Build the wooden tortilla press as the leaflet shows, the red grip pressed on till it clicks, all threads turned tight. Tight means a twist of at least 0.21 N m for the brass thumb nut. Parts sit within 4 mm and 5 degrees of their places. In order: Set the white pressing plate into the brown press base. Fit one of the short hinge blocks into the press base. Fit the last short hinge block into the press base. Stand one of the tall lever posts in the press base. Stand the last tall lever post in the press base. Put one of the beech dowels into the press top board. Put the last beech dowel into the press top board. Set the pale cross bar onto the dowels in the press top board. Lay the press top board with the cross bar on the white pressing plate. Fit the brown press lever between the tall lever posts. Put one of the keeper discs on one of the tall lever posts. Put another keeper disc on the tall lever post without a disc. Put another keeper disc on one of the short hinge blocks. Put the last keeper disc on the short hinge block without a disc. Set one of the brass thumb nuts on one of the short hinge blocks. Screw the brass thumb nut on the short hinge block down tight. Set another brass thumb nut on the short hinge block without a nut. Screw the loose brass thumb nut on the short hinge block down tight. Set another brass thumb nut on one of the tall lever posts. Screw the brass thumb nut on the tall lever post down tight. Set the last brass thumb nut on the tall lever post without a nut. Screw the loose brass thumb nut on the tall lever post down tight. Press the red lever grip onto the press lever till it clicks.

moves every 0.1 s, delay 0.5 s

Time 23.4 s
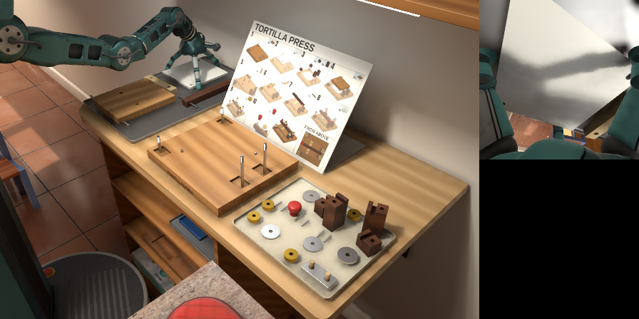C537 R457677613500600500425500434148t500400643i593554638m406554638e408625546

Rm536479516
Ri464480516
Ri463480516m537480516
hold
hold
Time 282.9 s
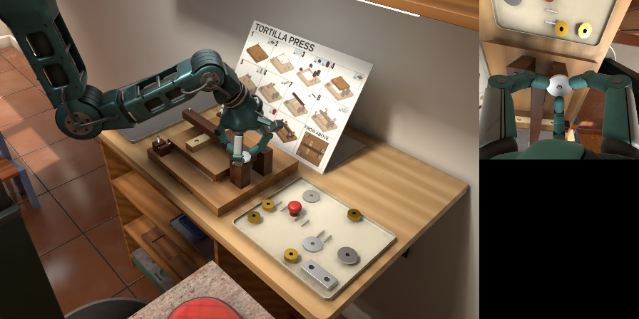C537 R498650454500600498407499463034t500475636i522513636m478513636e416610437

Rt500503499i496496497m503497498
Rt500500499i499500500m501500500
Rt500499500i501501500m499500500
Rt500498500i502501500m498501500
Rt500497501i503502500m497502500
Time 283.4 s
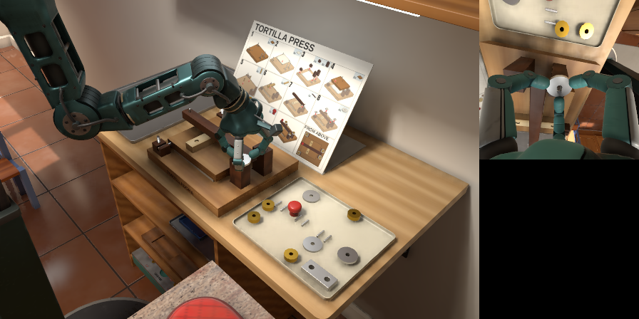C537 R499653454500600498407500463035t500475635i522513636m478513636e415610437

Rt500496501i503502500m496502500
Rt500496501
hold
Rt500499501
hold
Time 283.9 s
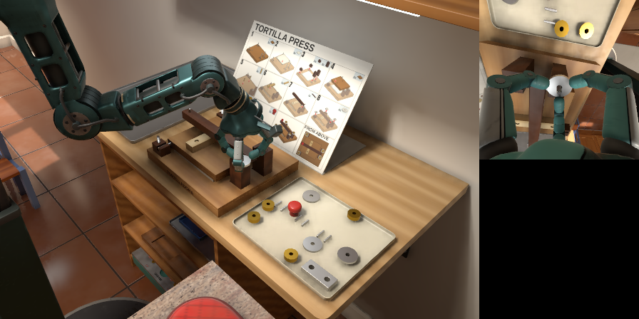C537 R498653454500600498407499463036t500474635i523513636m477513636e415610437

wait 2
R499495499
R499486499
R507483497t500499500
R520487495
R533494494501500500500
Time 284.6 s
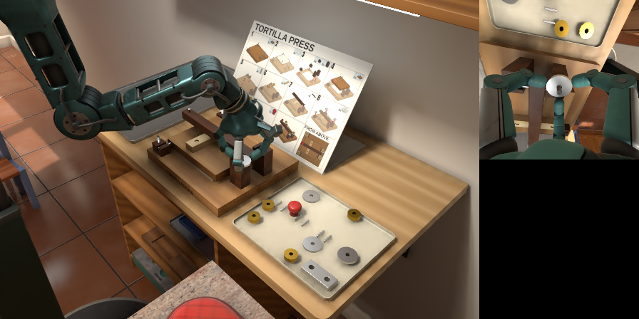C537 R498653454500600498407499463044t500470636i526515636m474515636e415610437

R543500494
R547503493
R546503493
R543503493501500499500
R539503493
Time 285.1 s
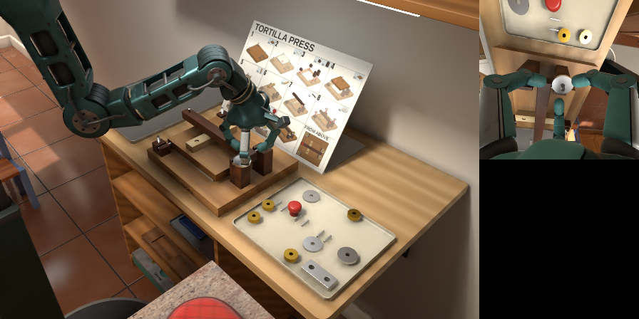C537 R504647453500600498407499463045t500469636i526515636m473515636e420609438

R533502494
R528501495
R521501496
R514501497
R507501498
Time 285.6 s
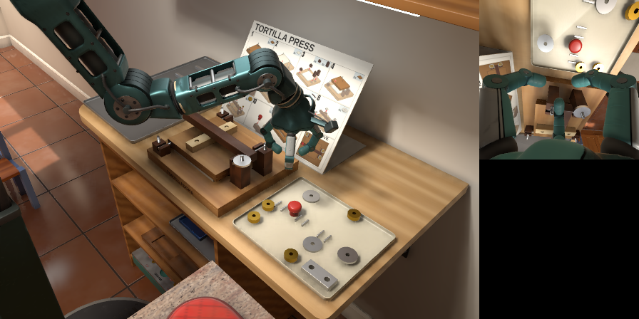C537 R528649450499600500407499463045t500469636i526515636m473515636e441602438

hold
hold
hold
hold
hold
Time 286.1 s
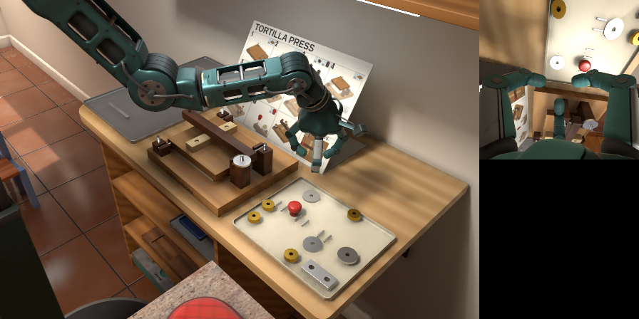C537 R540649449500600500407499463045t500469636i526515636m473515636e454594437

R498500499
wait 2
R498502499
R498508499e513497506
R498515499e513506506
R498523499e513511506
R499526499e513511506
R498525499e513511506
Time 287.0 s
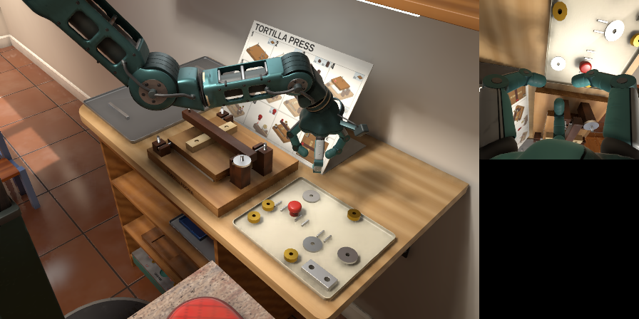C537 R541649449500600500407500463045t500469636i526515636m473515636e455593437

R498521499e512511506
R497521499e512511506
R498520499e512511506
R498520499e512511506
R498515499e512511506
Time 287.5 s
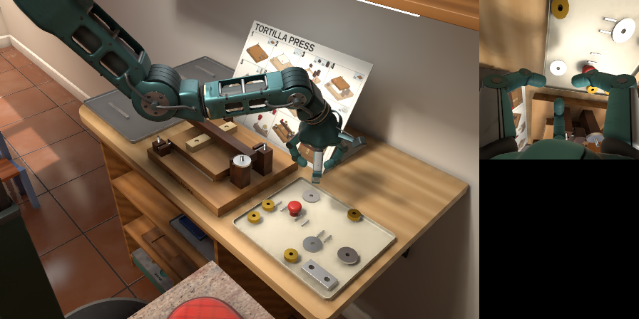C537 R541658449500600500407500463045t500469636i526515636m473515636e455601437

R498509499e512506506
hold
hold
hold
hold
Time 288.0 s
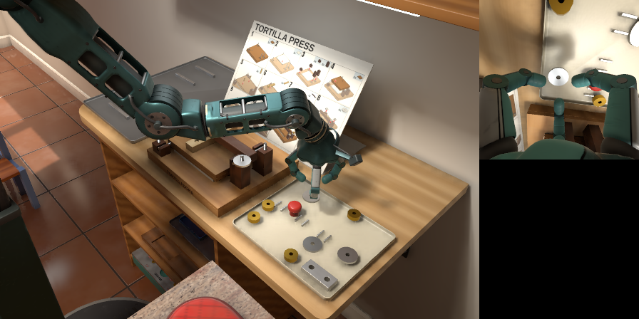C537 R541670449500600500407500463045t500469636i526515636m473515636e455611437

R497510500501501500500
R496518500
R494516497
R495508493
R495504489
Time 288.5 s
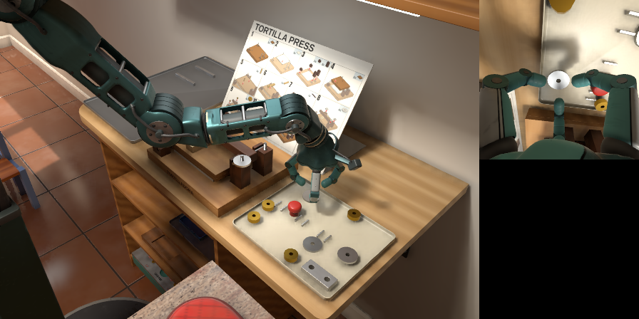C537 R541672449500600500407500463045t500469636i526515636m473515636e455615437

R494503488
R494503488
R495504489500500501500t500500501
R496504492
hold
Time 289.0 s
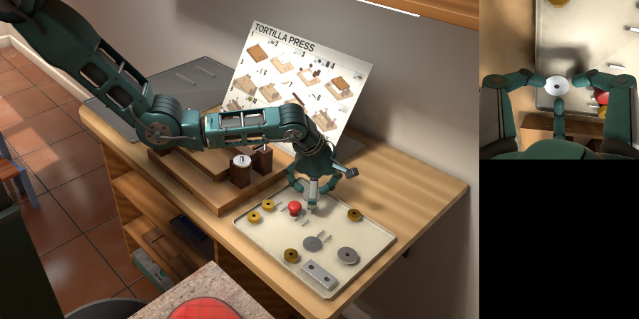C537 R540677448500600500407500463044t500469636i526515636m473515636e454616437

Rt500499502
hold
Ri498499500m502499500
Rt500499501i496497500m504498500
hold
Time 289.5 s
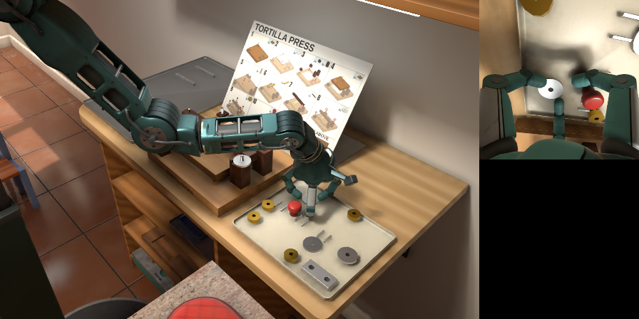C537 R538678444500600501407501463044t500470635i526515636m473515636e453617435

Ri496497500m500500501
Ri496497500
Ri496497500m499500500
Ri496497500
Ri496497500
Ri496497500
Ri496497500
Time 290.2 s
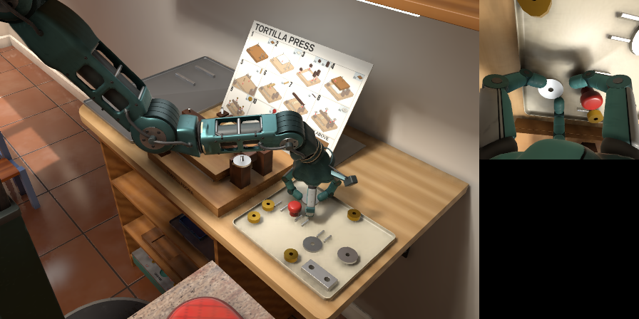C537 R538678444500600501407501463040t500470635i522513636m475514637e453617435

Ri496497500
Rt500497502i496497500
Ri495497500
Ri495497500
Ri495497500
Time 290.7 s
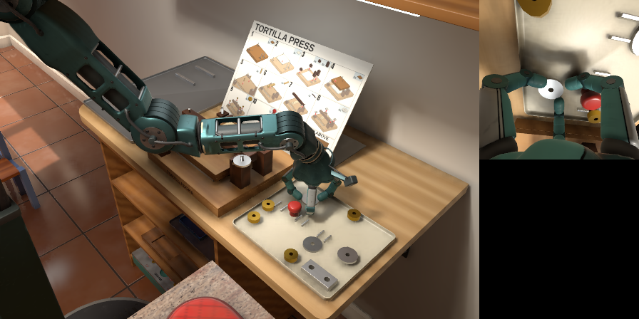C537 R538678444500600500407500463035t500470635i516509637m475515637e453617435

Rt500499502i499499499m502499499
Rt500502501i497498496m505497497
Ri497498496
Rt500502500i496498496m505497497
Rt500503500i495497496m506497497
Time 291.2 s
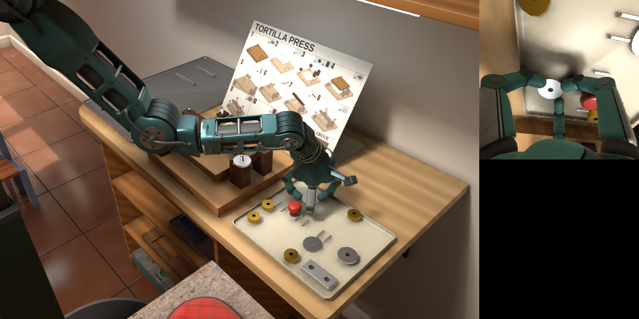C537 R538678444500600500407500463031t500469635i510506637m475515637e453617435

Rm507496497
Rt500502500i495497496
Rt500502500i494497496m507496497
Rt500502500i495497497
R498500500t500505500i494497498m507496497
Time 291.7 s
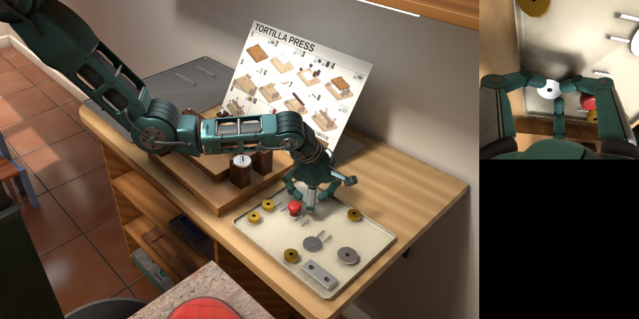C537 R538678443500600500407500463028t500470635i508505636m476514636e453617435

R498495499i495497499
R499488499t500504501i497498501m505497500
R499481499t500504500i497499500m504498500
R499476499t500500503i506503505m496502504
R498483499t500505503m501500504
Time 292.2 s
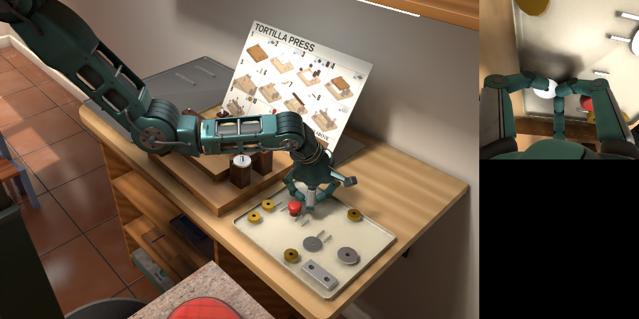C537 R538678443500600500407500463015t500475633i502501631m482510634e453617435

Ri505503504m502499503
Rt500506501
R498500499t500506500m505497500
Rt500506500m505497500
Rt500501500i507504501m500500499
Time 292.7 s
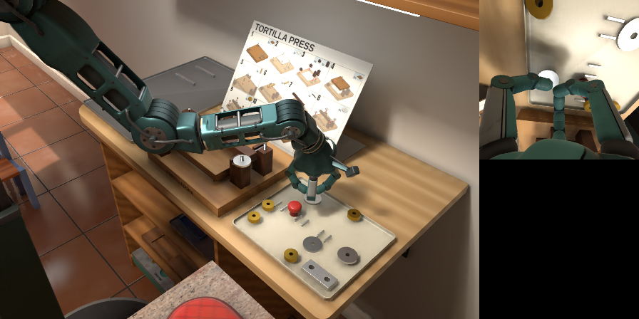C537 R538670444500600500407500463008t500479635i500500633m486508635e453617435

R499501500500497500500t500497499i509505500m497502499
R500501502500494500500t500496499i508505500
R501501502500492499500
R501502502500492499500
R501502502500492500500
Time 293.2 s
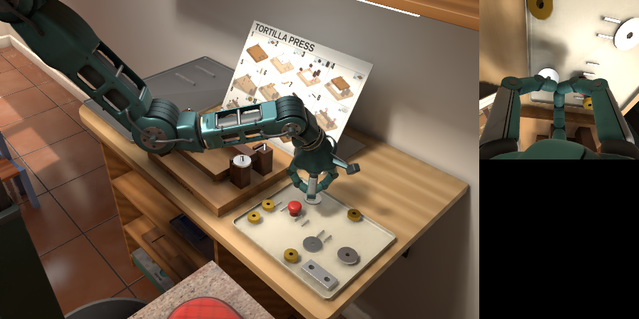C537 R538670443500600500407500463002t500488637i504502637m490506637e453617435

R501501503500491500500
R500502503500491500500
R500502502501491500500
R500501502501492500500
R501501502500492500500
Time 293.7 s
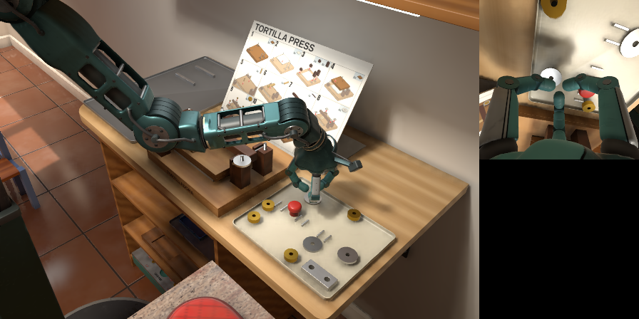C537 R539670445500600500412500453014t500484636i513507637m487508636e454616435

R500502502500492500500
R499501502500494500500
R499500500500496500500
R498500500
hold
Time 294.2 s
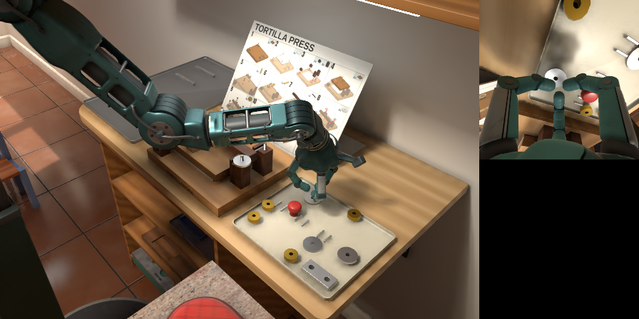C537 R540671447500600500420500440014t500484636i513508637m487508636e457614434

hold
hold
R498505499
R498510500
R497511500
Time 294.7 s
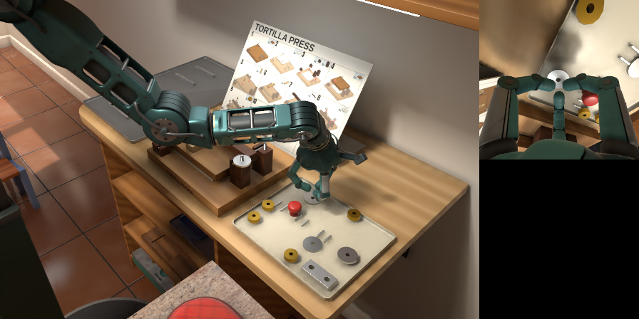C537 R541672448500600500426499433014t500484636i513508637m487508636e459612434

R497510499
R497510499
R498509499
hold
R496504499t500500501
R495504497
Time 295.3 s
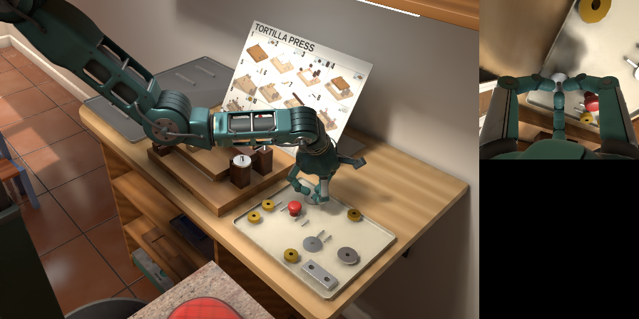C537 R541675448499600500426499433014t500484636i513508637m487508636e459612434

R493504495i501501501
R491504493m499501501
R490504492t500499502i502501502m499501502
R491504492
R492504493
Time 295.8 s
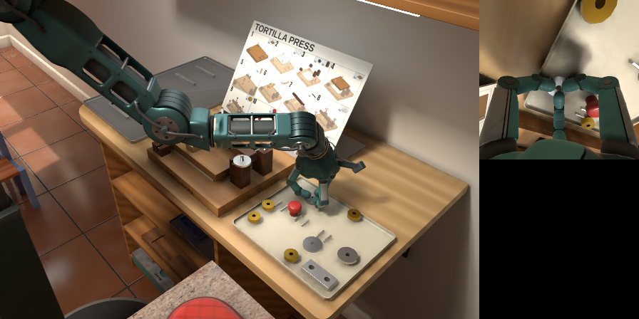C537 R541678448500600500426500433013t500485636i512507636m487507636e460611434

R492504493i502501502
R491505493m498501502
R491505493
R492505493t500499502
R493505494
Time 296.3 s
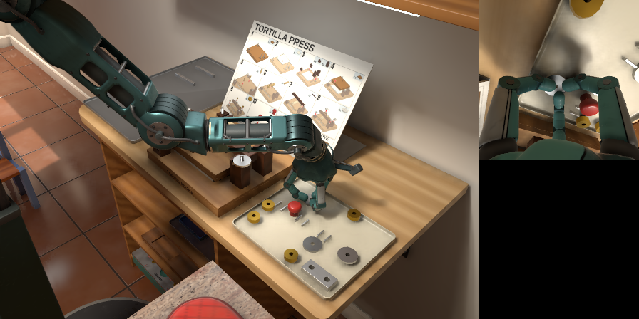C537 R539677445501600500426500433013t500485636i513507636m487507636e457614433

R495504496m498501502
R496501498i502501501
R497498499t500498502
R497494499
R497492499i499500499
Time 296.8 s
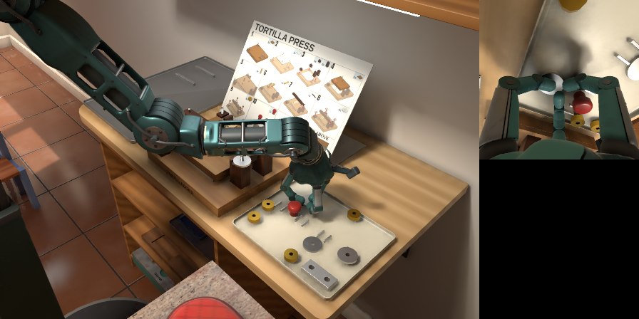C537 R537677443501600500426500433013t500485636i513507636m487507636e455615432

R498494499t500501499m501500499
R498497499
hold
hold
Rt500498499i502501500m498501499
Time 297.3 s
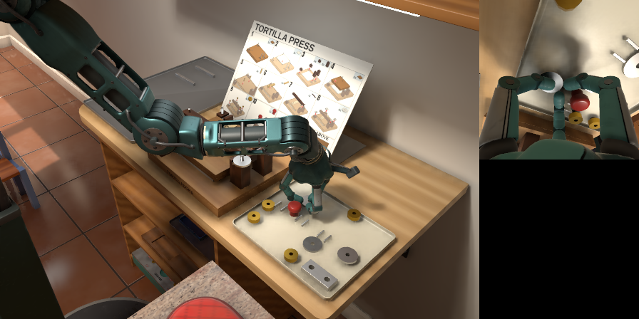C537 R537676442500600500426500433017t500484638i515508637m486508638e454616432

R498498500t500492499i507504500m493504499
R499497500t500486501i511507500m489507500
R499497500t500487500i511506500m489506500
R499498500
R499498500
R499497500
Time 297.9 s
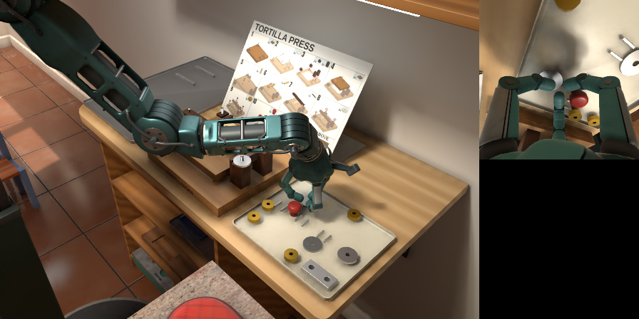C537 R536675442500600500426500433015t500484637i514508636m486508637e454616432

hold
R498497499
R499497499501500499500
R499498500
R499499500
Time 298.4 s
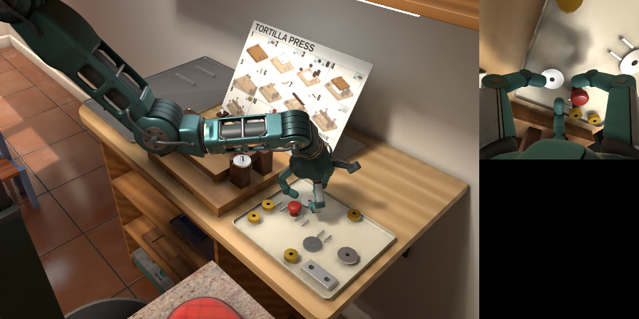C537 R537674443500600500426499433044t500469637i526515637m474515636e455615432

R498499500
hold
R498499499
hold
hold
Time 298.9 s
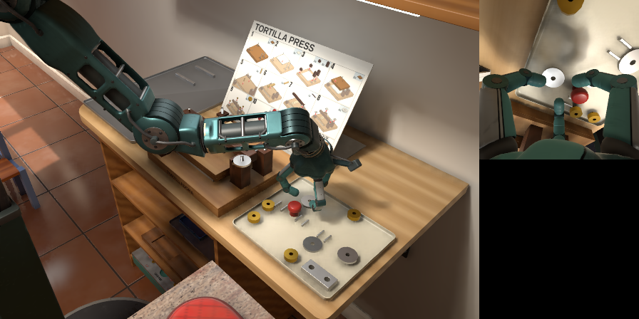C537 R537672443500600500426501433045t500469637i526515637m474515636e455616432

hold
R499501500500496500500
R499501500500493500500
R499501501500491500500
R499501501500490500500
R500500501500490500500
R499501500500490500500
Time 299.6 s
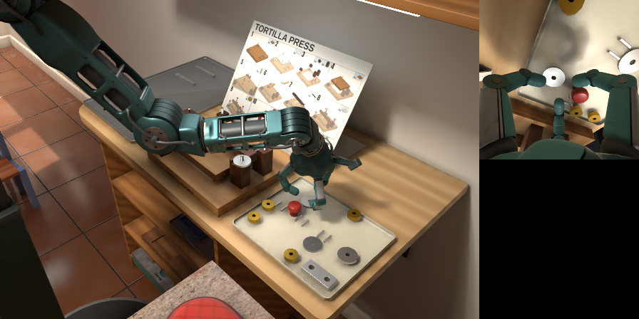C537 R537672443500600500426501433045t500469637i526515637m474515636e455616432

R499501501500490500500
R499500501500490500500
R498500501500490501500
R498501501500490500500
R499505501500490500500
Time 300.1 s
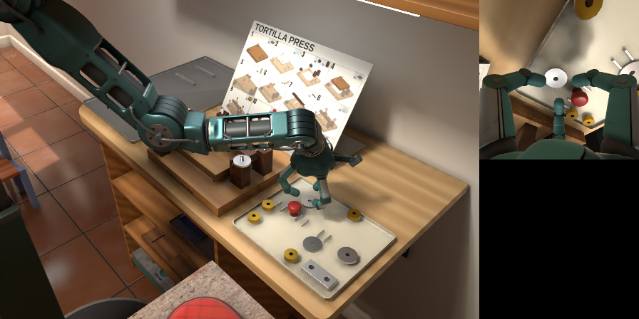C537 R538672444500600500437500422045t500469637i526515637m474515636e457613432

R498510501501492500500
R497511500
R496512499500499500500
R496507499
R496502500
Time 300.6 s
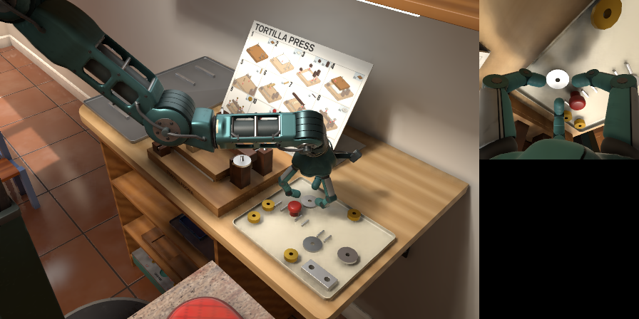C537 R538673445500600499452499412045t500469637i526515637m474515636e461610431

hold
hold
Rt500501500i497499500m502499500
Rt500503500i496497500m504498500
Rm504498500
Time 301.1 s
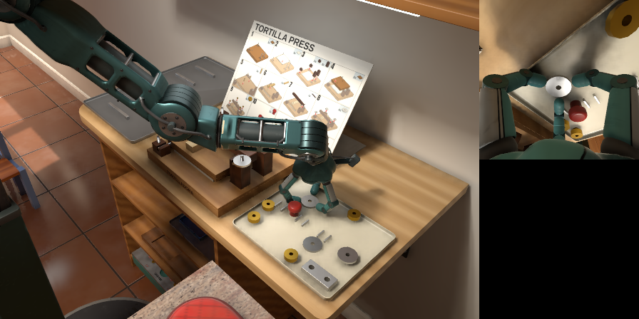C537 R539678445500600500459500409045t500469636i526515637m473515636e464607431

Rt500505501i496497500m504498500
Rt500505501i496497500m504498500
Ri498499500m501500500
Rt500500499i498499499m501499499
R495502499500500501500t500502498i495497497m505497497
hold
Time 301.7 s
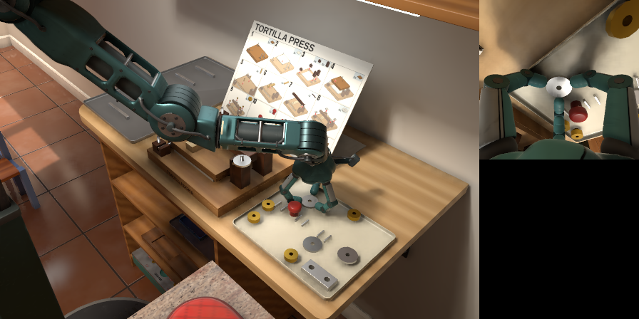C537 R539678445500600501459501409039t500471636i523513637m476514636e464607431

hold
hold
hold
hold
hold
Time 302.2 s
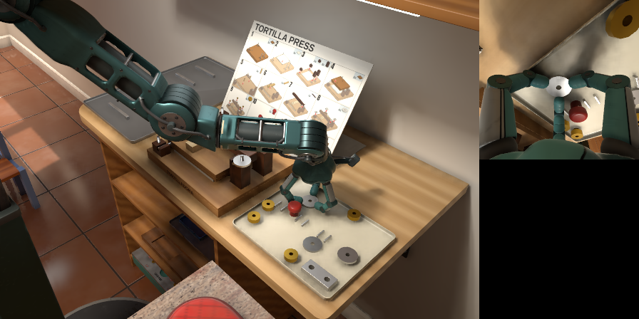C537 R539678445500600500459500409035t500473636i522513636m477513636e464607431

R495500499
R496496499
R496491500
R496486500
R496483500t500504498i494497497m506496497
R497475499
R498467499t500505497i493496496m507495496
R499457499500500500500
R498451500t500506497i492495496m508495496
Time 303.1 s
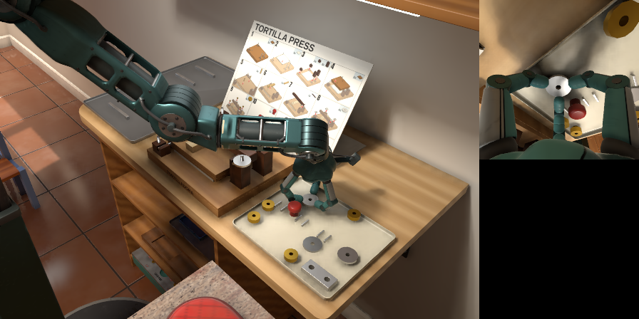C537 R539676445499600500459500409035t500473636i521512636m478513636e464607431

R493451503500503500500
R487457507500506500500
R480471513500510500500
R474484518500513501500
R468494522501516501500
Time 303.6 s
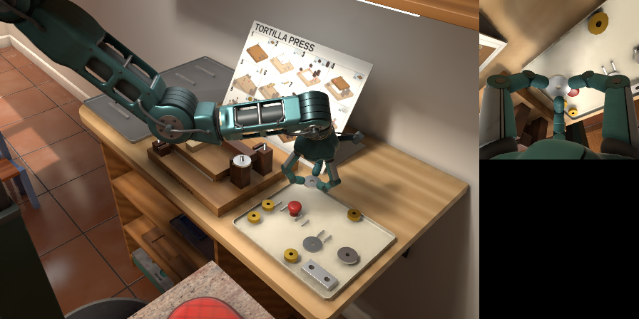C537 R539657445500600500459500409034t500473636i521512636m478513636e463608431

R464498525501518501500
R460500527500520500500
R459501529500521500500
R461501527500520500500
R466502523500517501500
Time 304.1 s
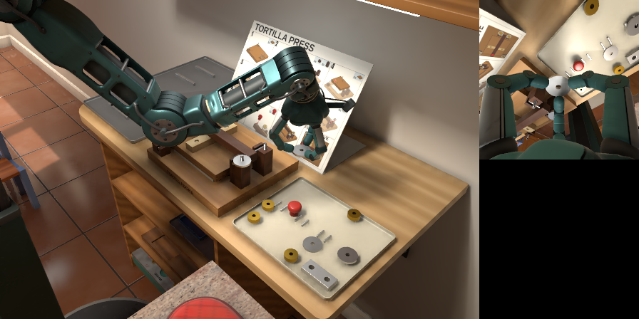C537 R530643452500600500445500416034t500473636i521512637m478513636e459612434

R478506514500511501500
R489511506500506501500
R496510501
R497506500
R498502499
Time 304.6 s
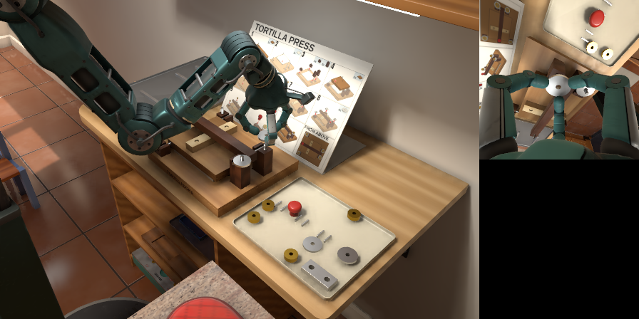C537 R511643466501600500420501440034t500473636i521512637m478513636e442623442

hold
Ri492495495m508494495
hold
hold
hold
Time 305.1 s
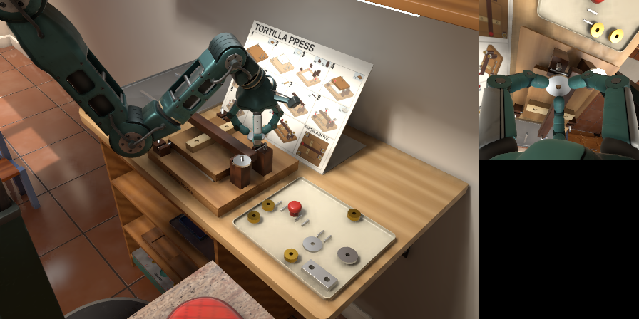C537 R507646469500600500415499447034t500473636i521512637m478513636e436626444

R506502495
R512503491
R514504490
R510504492i492494495m508494495
R505506495i492494495m508494495
R501507497i492494495m508494495
R499506498i492494495m508494495
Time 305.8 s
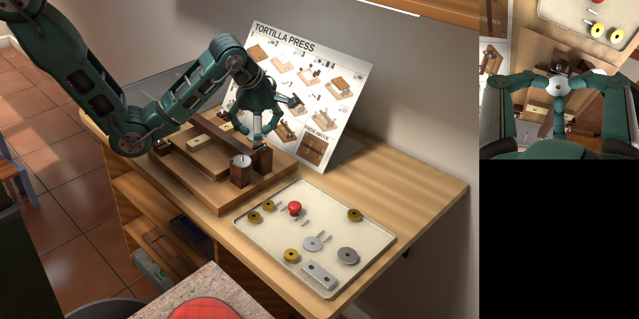C537 R507647469500600500415499447034t500473636i521512637m478513636e437626444

R498503499i492494495m508494495
Ri492494495m508494495
Ri492494495m508494495
Ri492494495m508494495
Ri492494495m508494495
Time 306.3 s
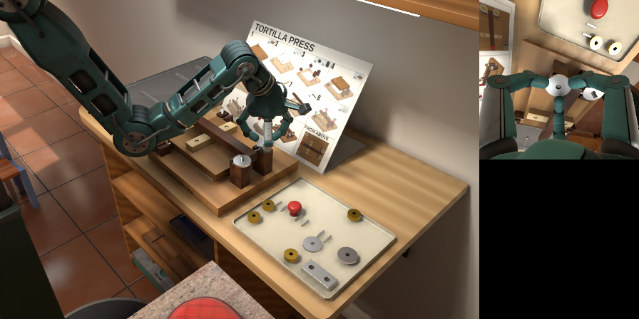C537 R512649466499600500415499447034t500473636i521512637m478513636e439625443

Ri492494495m508494495
Ri492494495m508494495
R499504498i492494495m508494495
R499510498i492494495m508494495
R499511499i493494495m508494495
R499506499i493494495m507494495
Ri493494495m507493495
Ri493494495m507493495
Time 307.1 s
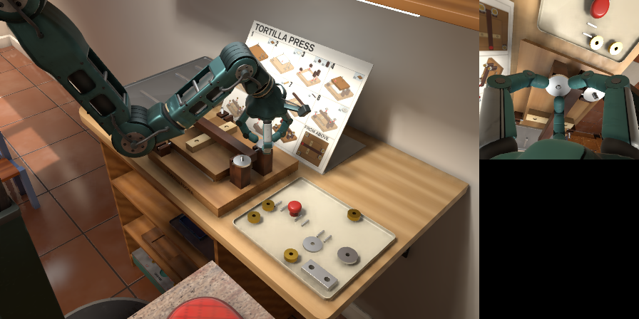C537 R512650466500600500415500447034t500473636i521512637m478513636e438625443

Ri493494495m507493495
Rt500503499i496497498m504497498
Rt500500501i499500500m501500500
Rt500499500i501500500m499500500
Rt500498500i502501500m498501500
Rt500497500i503502500m497502500
Rt500496500i505503500m496502500
hold
Rt500499500m498501500
hold
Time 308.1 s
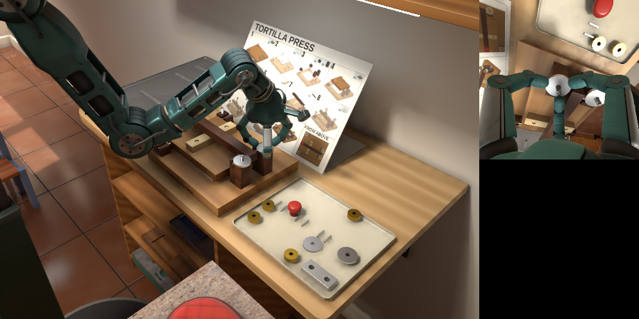C537 R512653466500600500415500447035t500473637i521512637m478513637e437626442

hold
R499495499
R499485498500501500500
R504481490500503500500
R513487476500505500500
R521496463500508500500
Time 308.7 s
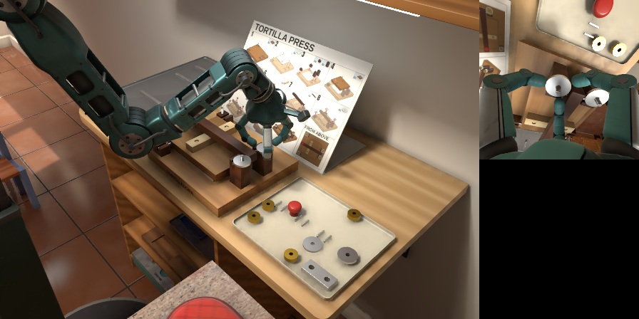C537 R512653466500600500415500447045t500469637i527515637m474515637e437626442

R526502456500510500500
R528504453500511500500
R529505452500511500500
R528505452500511499500
R528505452500511499500
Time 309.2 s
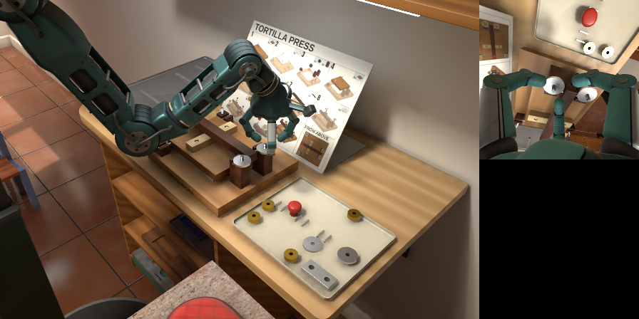C537 R516647460500600499413500451045t500469637i527515637m474515637e441624442

R528505452500512499500
R528505452500512499500
R527505453500511499500
R527504454500510499500
R523503459499509499500
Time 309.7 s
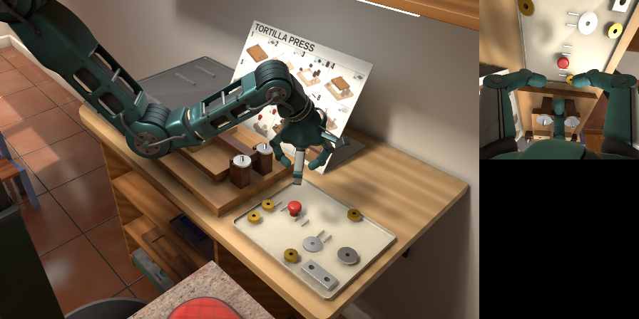C537 R531649436499600500405499469045t500469637i527515637m474515637e450619433

R519503466499508499500
R513502475500506499500
R508501483500504499500
R504501490500503499500
hold
